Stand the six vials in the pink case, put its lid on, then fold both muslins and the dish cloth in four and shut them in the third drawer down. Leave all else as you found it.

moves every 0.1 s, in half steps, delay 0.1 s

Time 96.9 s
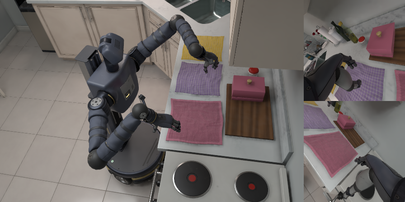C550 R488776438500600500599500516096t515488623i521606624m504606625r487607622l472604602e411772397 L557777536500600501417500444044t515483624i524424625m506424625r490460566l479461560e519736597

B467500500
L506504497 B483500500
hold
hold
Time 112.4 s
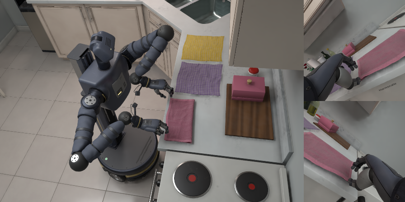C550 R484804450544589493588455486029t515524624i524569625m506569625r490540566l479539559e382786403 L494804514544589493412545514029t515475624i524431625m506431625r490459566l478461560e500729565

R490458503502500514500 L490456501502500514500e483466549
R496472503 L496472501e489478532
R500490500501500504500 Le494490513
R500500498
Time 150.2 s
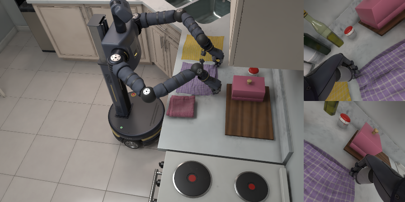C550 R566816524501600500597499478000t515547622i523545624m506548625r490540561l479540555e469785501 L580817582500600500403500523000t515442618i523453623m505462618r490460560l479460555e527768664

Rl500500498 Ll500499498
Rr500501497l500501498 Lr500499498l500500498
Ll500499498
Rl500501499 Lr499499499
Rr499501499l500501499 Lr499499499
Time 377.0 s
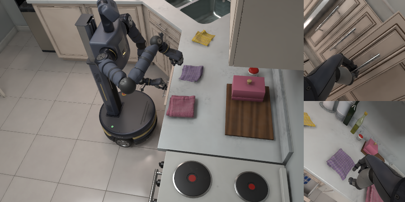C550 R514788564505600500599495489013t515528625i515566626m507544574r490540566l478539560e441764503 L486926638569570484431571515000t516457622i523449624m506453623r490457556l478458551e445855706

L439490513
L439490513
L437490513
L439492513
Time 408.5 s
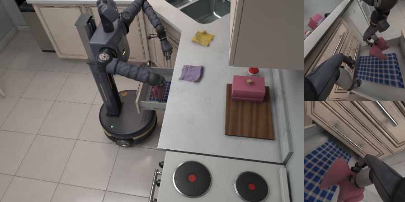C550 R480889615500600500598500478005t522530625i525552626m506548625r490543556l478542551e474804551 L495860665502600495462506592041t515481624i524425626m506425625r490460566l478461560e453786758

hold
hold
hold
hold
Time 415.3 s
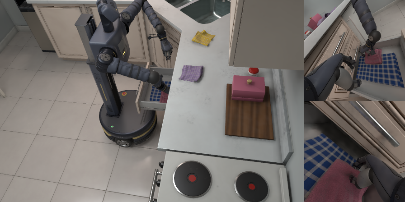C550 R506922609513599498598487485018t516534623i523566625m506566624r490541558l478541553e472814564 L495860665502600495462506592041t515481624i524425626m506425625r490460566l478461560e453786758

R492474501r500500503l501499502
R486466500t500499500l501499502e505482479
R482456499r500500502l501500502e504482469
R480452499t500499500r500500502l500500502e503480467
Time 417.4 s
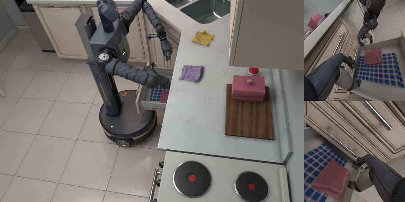C550 R490887607507600499599493485044t515517625i524576626m506576625r490540566l478540559e472801542 L495860665502600495462506592041t515481624i524425626m506425625r490460566l478461560e453786758

L505468505500508500500t500502500
L507448509500510500500
L510432511500512502500
L510424511500514502500
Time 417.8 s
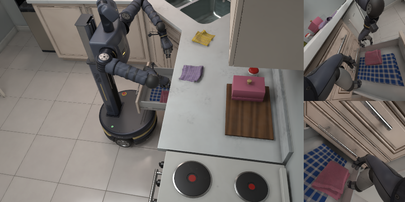C550 R490887607507600499599493485044t515517625i524576626m506576625r490540566l478540559e472801542 L496853666502600495466505594047t515484624i524422625m506422625r490460566l478461560e452784759

L512424510500516500500
L512424510500516500500
L514426510500516500500
L514426510502516502500
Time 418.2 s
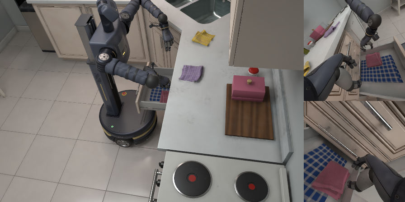C550 R490887607507600499599493485044t515517625i524576626m506576625r490540566l478540559e472801542 L499837669501600495477505597047t515484624i524422625m506422625r490460566l478461560e450781759

L515426508502518502500
L517426506500520500500
Re500500498 L517426506500520500500e527492490
L515426508502518502500
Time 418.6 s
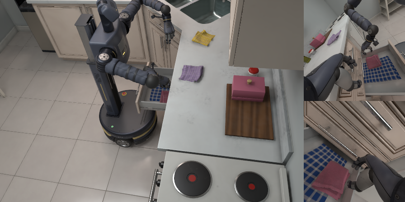C550 R490887607507600499599493485044t515517625i524576626m506576625r490540566l478540559e472801542 L502821671501600495491505599047t515484624i524422625m506422625r490460566l478461560e453780758

L517426506502518502500
L522434501502520500500
L532444497502520500500
L545460487502520500500
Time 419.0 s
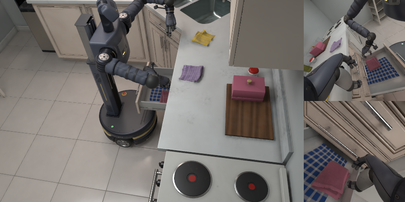C550 R490887607507600499599493485044t515517625i524576626m506576625r490540566l478540559e472801542 L506805672500600496505504600047t515484624i524422625m506422625r490460566l478461560e461779755

L557472477502522500500
L565482472502524500500e574492443
L568486470504524499500e572490439
L568488470504522499500e569488433
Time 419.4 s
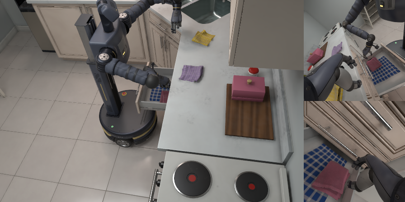C550 R490887607507600499599493485044t515517625i524576626m506576625r490540566l478540559e472801542 L517798668499600497522503598047t515484624i524422625m506422625r490460566l478461560e475778745

L568490470504522499500e566488428
L568496468504520497500e556490429
L568502466504518497500e552492426
L565508464504516497500e544490427
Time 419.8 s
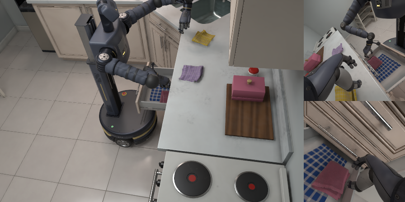C550 R490887607507600499599493485044t515517625i524576626m506576625r490540566l478540559e472801542 L532796662499600500538500593047t515484624i524422625m506422625r490460566l478461560e490775730

L565512462503514495500
L565516464505512495500
L564516464506512497500
L558514467504510497500
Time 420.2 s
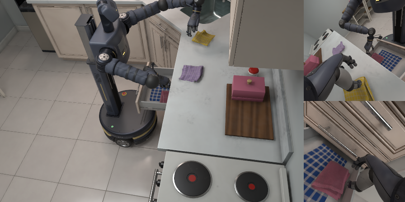C550 R490887607507600499599493485044t515517625i524576626m506576625r490540566l478540559e472801542 L547799654501600503548497588047t515484624i524422625m506422625r490460566l478461560e499773713

L549512473503508495500
L534508481503506495500
L522504487502504498500
L511502494
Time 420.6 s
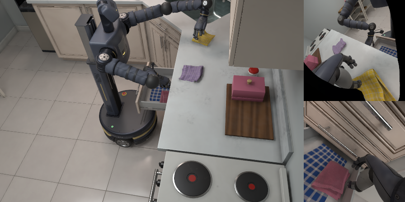C550 R490887607507600499599493485044t515517625i524576626m506576625r490540566l478540559e472801542 L557801648503600505553494584047t515484624i524422625m506422625r490460566l478461560e504771695

hold
hold
hold
L500508498
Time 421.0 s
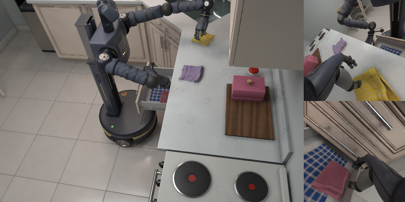C550 R490887607507600499599493485044t515517625i524576626m506576625r490540566l478540559e472801542 L559802647503600506554493584047t515484624i524422625m506422625r490460566l478461560e504770692

L500520498
L500530498498502500500
L498536498
L498536498498500502500
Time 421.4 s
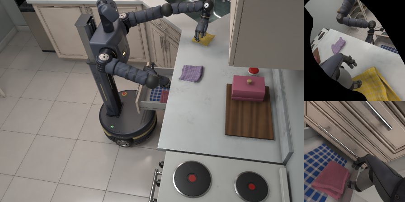C550 R490887607507600499599493485044t515517625i524576626m506576625r490540566l478540559e472801542 L559805647503600505554494584047t515484624i524422625m506422625r490460566l478461560e505772693

L500530498
L500522498498500500500
L500514498
L500506500
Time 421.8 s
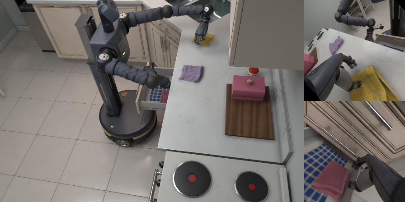C550 R490887607507600499599493485044t515517625i524576626m506576625r490540566l478540559e472801542 L559812646503600504554495584047t515484624i524422625m506422625r490460566l478461560e505777694

hold
hold
L500502500
L498504500500498502500
L498504498e498498502
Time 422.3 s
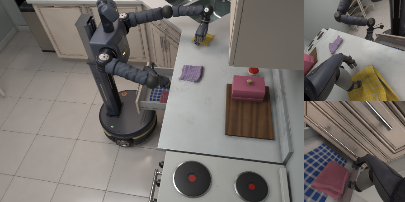C550 R490887607507600499599493485044t515517625i524576626m506576625r490540566l478540559e472801542 L559813646503600504554495584047t515484624i524422625m506422625r490460566l478461560e505777695

L500504498e498492502
L500502500e498496502
L500502500
L500504500
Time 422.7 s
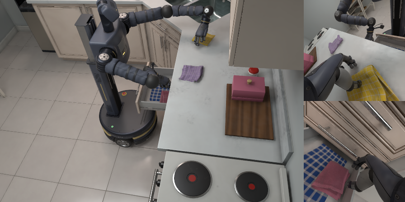C550 R490887607507600499599493485044t515517625i524576626m506576625r490540566l478540559e472801542 L559814646502600504554496584047t515484624i524422625m506422625r490460566l478461560e504776695

hold
L500502500
L498502500
L498504500
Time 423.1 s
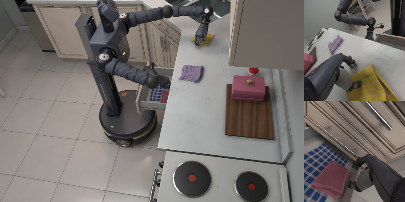C550 R490887607507600499599493485044t515517625i524576626m506576625r490540566l478540559e472801542 L559815646502600504554496584047t515484624i524422625m506422625r490460566l478461560e504777695

L500504500
L500504500
hold
L500502500
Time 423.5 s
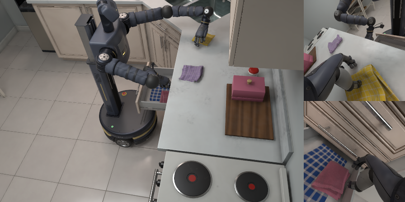C550 R490887607507600499599493485044t515517625i524576626m506576625r490540566l478540559e472801542 L559816646502600504554496584047t515484624i524422625m506422625r490460566l478461560e504777695

L500504500
hold
L500506500
hold
L500508502
hold
L500500500500500500500
Li500499500
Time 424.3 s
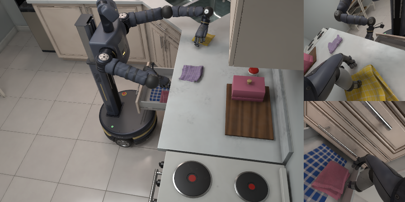C550 R490887607507600499599493485044t515517625i524576626m506576625r490540566l478540559e472801542 L558816646502600503554496584046t515484624i524423625m506422625r490460566l478461560e504778695

hold
hold
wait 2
L503502504t500495500i500504500m500505500
L505504505498502500500i500505500
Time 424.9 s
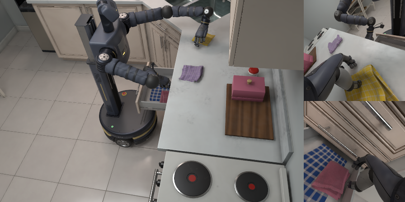C550 R490887607507600499599493485044t515517625i524576626m506576625r490540566l478540559e472801542 L558816646502600503554496584047t515484624i524422625m506422625r490460566l478461560e504778695

L505504507t500495500
L505504505t500495500i500505500m500504500
L505504505t500496500i500505500m500504500
L505504505t500496500i500505500m500504500
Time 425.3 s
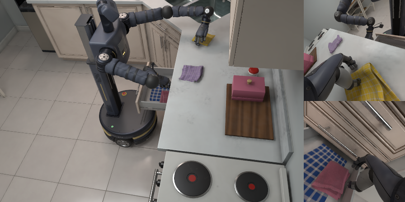C550 R490887607507600499599493485044t515517625i524576626m506576625r490540566l478540559e472801542 L559816647502600502554497584034t515478625i524428625m506428625r490460566l478461560e505778695

L505504505t499496500i500505500m500504500
L503504506t499496500i500505500m500504500
L503504506t499496500i500505500m500504500
L505504505502500500500t500496500i500505500m500504500
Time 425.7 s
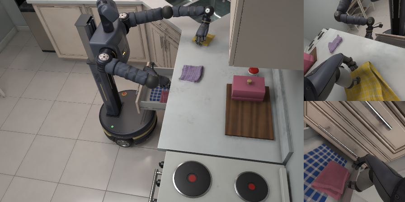C550 R490887607507600499599493485044t515517625i524576626m506576625r490540566l478540559e472801542 L560816649502600502555497584023t515472624i524434625m506434625r490460566l478461560e505777694

L505504505t500496500i500505500m500504500
L505504505t500497500i500505500m500504500
L505504505t500496500i500506500m500504500
L505504507t499496500i500506500m500504500
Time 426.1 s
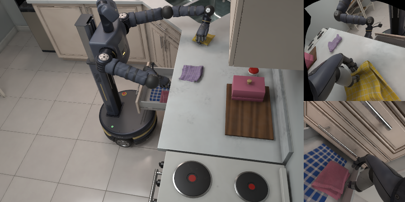C550 R490887607507600499599493485044t515517625i524576626m506576625r490540566l478540559e472801542 L561816650502600503554496584014t516468624i524439626m506438625r490460566l478461560e505777693

Lt499496500i499507499m500505500
L503504506t500496500i499507499m500505500
Lt500496500i500507499m500505500
Lt500495500m500505500
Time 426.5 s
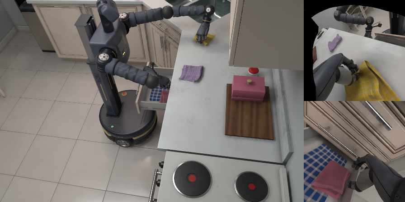C550 R490887607507600499599493485044t515517625i524576626m506576625r490540566l478540559e472801542 L562816651502600503554496584004t515463625i524445626m506444625r490460566l478461560e505777693

Lt500495500i500506499m500506500
Lt500498499i499506498m500506499
Lm500507499
Lt501486496i497506498m500506497
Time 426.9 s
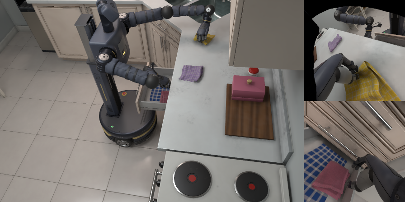C550 R490887607507600499599493485044t515517625i524576626m506576625r490540566l478540559e472801542 L562816651502600503554496584001t515464625i525449626m506447627r490460566l478461560e505777693

Lt503467487i495513495m499513492r500500497l501500498
Lt507453474i493521490m497520486
Lt508450469i492525487m496523484r500500497l501500497
Lr500500497
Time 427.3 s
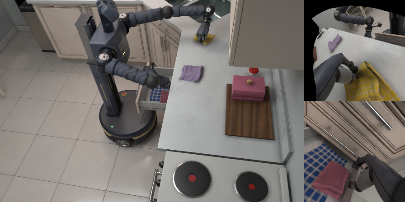C550 R490887607507600499599493485044t515517625i524576626m506576625r490540566l478540559e472801542 L562816651502600503554496584000t515462625i524449626m508448626r490460563l479461558e505777693

Lm496524484l501500498
Lt508451469r500500497l500500498
L500504500l500500498
L500498500498500500500i492525486r500499497l500500498
L500492502m497524484l500499498
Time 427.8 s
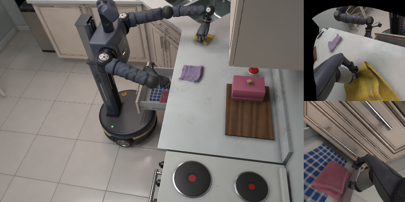C550 R490887607507600499599493485044t515517625i524576626m506576625r490540566l478540559e472801542 L562816651502600503554496584000t515461625i524449626m507448626r490460560l479461554e505777693

L501484504496500503500r500499498l500499498
L501478504494498503500r500499498l500499498
L501476504496498503500
L503476506498496502500i492524487r499499499l500499499
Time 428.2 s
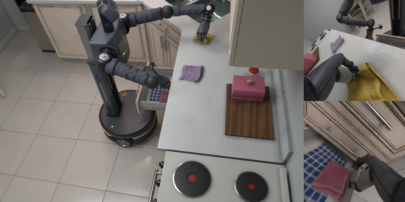C550 R490887607507600499599493485044t515517625i524576626m506576625r490540566l478540559e472801542 L562812651500600500554500584000t515461625i524450626m506449625r490459557l478459552e505776692

L503476506496496503500r499499499
L503478506496496503500
L501480506498496500500r500499499
L501482506498496500500
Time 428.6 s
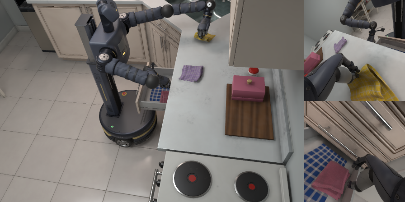C550 R490887607507600499599493485044t515517625i524576626m506576625r490540566l478540559e472801542 L562807653499600498551503586000t515461625i524450626m506449625r490458556l478459551e505773691

L501488506
L500492502
hold
hold
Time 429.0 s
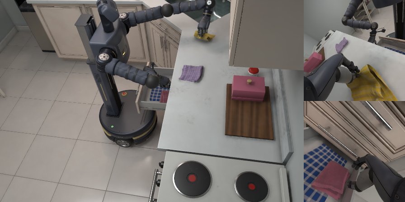C550 R490887607507600499599493485044t515517625i524576626m506576625r490540566l478540559e472801542 L562805653499600497550503586000t515461625i524450626m506449625r490457556l478458551e505772691

hold
R499494492 L497488505500494500500
R498488484500502500500 L491474509502488500500
R497482476500504500500 L486458514504484499500
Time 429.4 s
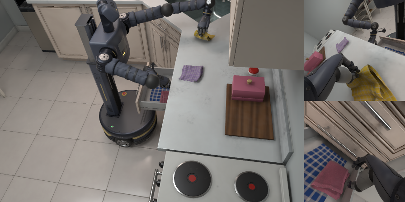C550 R490886606507600499599493484044t515517625i524576626m506576625r490540566l478540559e472800542 L562803654499600497547503588000t515461625i524450626m506449625r490457556l478458551e505772693

R495476468500504500500 L482448517504480499500
R497474464500504500500 L476446518502478500500e485480561
R497474464 L470450518502478500500
R495474466500504500500 L464456519502478500500
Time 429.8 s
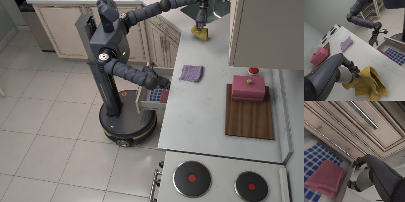C550 R489881599507600499598493481044t515517625i524576626m506576625r490540566l478540559e470796536 L558793658499600500534500594000t515460625i524450626m506450625r490457556l478458551e502769704

R495474466498504500500 L460460518500478500500
R498478470498504500500 L456464517498478500500
R498482474 L452468517500478500500
R497486482500502500500 L446476520500484500500t508452469
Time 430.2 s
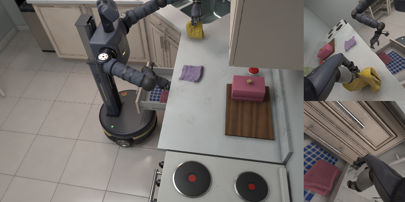C550 R488876593507600498597493479044t515517625i524576626m506576625r490540566l478540559e468791529 L549784661500600500518500598000t515460625i524450626m506450625r490457556l478458551e496768718

R498490488 L442484521500490500500
R499496494 L440494521500492502500e460504556
L440498521498492502500
L438500521498494500500
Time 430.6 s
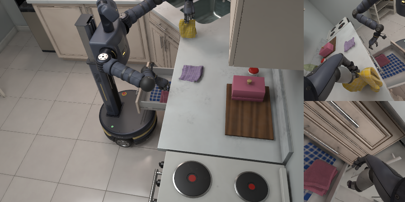C550 R488874590507600498597493478044t515517625i524576626m506576625r490540566l478540559e466789526 L536782666500600500509500600000t515460625i524450626m506450625r490457556l478458551e488769731

L436500521500494500500
L436500521500494502500
L438500521500494502500
L440506521500492500500
